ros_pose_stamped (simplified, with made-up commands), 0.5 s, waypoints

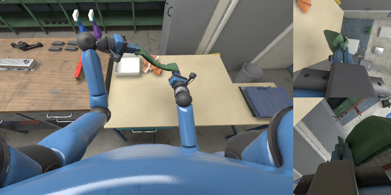R 566 -206 1063, 99 -3 -14, 8 92 40, 8. L 589 15 1204, 33 -84 -44, -1 -47 88, 5. Base. Camera 96 -4 1596, 48 -3 -88, -6 -100 0
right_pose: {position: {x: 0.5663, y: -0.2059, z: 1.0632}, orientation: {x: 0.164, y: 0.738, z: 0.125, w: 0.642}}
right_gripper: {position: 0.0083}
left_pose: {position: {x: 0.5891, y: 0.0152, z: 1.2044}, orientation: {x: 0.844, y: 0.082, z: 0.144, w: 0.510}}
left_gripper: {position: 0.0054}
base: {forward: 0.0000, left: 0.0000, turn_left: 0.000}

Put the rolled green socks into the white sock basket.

right_pose: {position: {x: 0.5662, y: -0.2006, z: 1.0913}, orientation: {x: 0.245, y: 0.711, z: 0.201, w: 0.628}}
right_gripper: {position: 0.0054}
left_pose: {position: {x: 0.5797, y: 0.0380, z: 1.0880}, orientation: {x: 0.844, y: 0.072, z: 0.125, w: 0.517}}
left_gripper: {position: 0.0000}
base: {forward: 0.0001, left: 0.0000, turn_left: 0.000}
